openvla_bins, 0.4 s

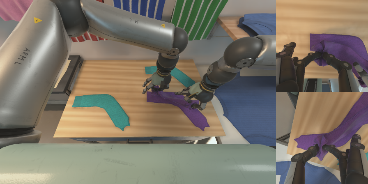R 273 59 536, 0 54 84, -50 -73 47, 2, tips 0 -13 143, 23 87 142, 0 7 142, -23 77 145. L 111 -15 590, 0 49 87, 100 6 -3, 1, tips 0 10 142, 23 -77 145, 0 -9 143, -23 -77 145. Base. Head 0 57. Camera 1390, 0 -54 -84

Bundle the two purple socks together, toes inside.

156 138 135 128 128 128 0 128 128 128 128 128 128 128 128 128 128 128 128 155 137 135 118 128 128 0 128 128 128 128 128 128 128 128 128 128 128 128 128 128 128 128 128
